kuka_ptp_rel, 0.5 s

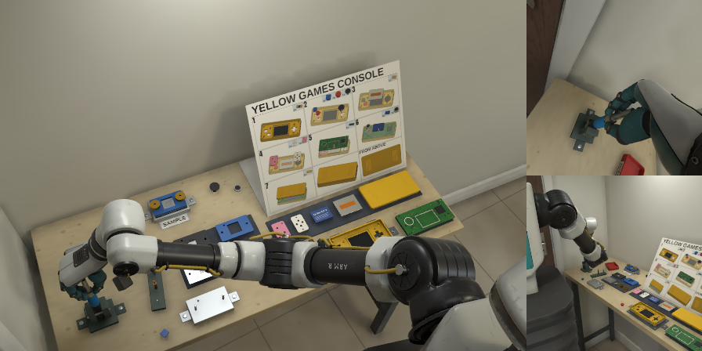R joints 29 32 86 33 -78 -6, 562 -428 937, -1 -1 -100, 100 6 -1, 8, tips 15 35 124, 24 57 126, 6 59 125, -9 40 60, -21 40 54. Torso joints 381. Base. Camera 361 111 1993, -16 -57 -80, -97 22 4

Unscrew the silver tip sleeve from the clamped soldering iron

PTP_REL {A1 17.68, A2 0.26, A3 -26.37, A4 18.85, A5 -15.20, A6 -52.09}
GRIP(0.0)
SET_ring({ring_x -0.9, ring_y 0.8, ring_z -1.8})
SET_little({little_x -0.4, little_y 1.2, little_z -1.2})
